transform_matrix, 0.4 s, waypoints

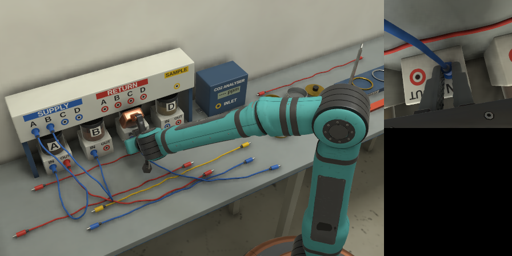R 593 430 42, 79 11 -60, -13 99 1, 12. Camera -467 632 1056, 69 -27 -67, -36 -93 1
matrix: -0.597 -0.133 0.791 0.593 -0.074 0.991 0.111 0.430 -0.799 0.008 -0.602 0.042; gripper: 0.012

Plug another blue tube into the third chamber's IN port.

matrix: -0.595 -0.132 0.793 0.591 -0.075 0.991 0.109 0.430 -0.800 0.006 -0.600 0.043; gripper: 0.000
